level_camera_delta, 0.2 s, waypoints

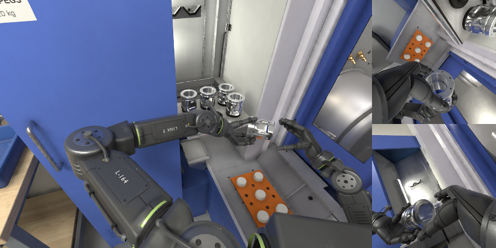R 304 420 440, -92 8 37, 30 -46 84, 81, tips 13 -10 103, 18 89 104, 3 90 105, -11 90 102, -24 88 86. L 218 420 473, 98 -13 14, -11 -99 -11, 68, tips 13 1 106, 18 -85 105, 2 -76 106, -10 -75 102, -23 -75 92. Base. Camera 1478, -1 64 76, 100 2 0

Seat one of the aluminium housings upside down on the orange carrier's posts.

R497500501500500501500t500500500i500500500m500500500r500500500l500500500 L501499500500500499485t502455495i498530502m503519497r500500500l500499500 B500500500
